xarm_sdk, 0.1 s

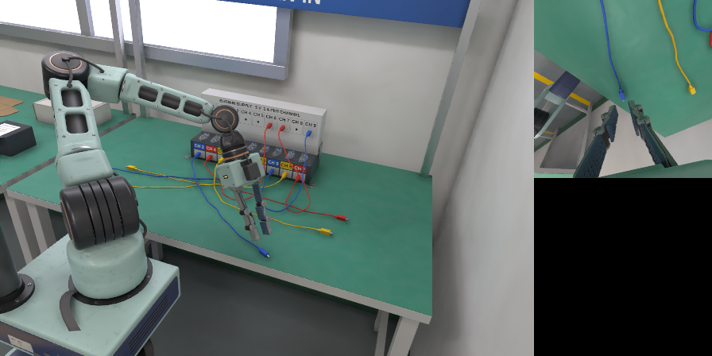R 336 -187 71, -22 -45 -87, 90 -44 0, 26. Base. Camera -407 -434 674, 82 26 -50, 34 -94 6
arm.set_servo_cartesian([336.2, -187.1, 70.8, -180.0, 29.7, 64.1])
arm.set_gripper_position(160)
base.move(0.0, 0.0, 0.0)

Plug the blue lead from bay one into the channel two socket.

arm.set_servo_cartesian([336.1, -189.1, 62.8, -180.0, 29.7, 63.1])
base.move(0.2, 0.0, 0.0)
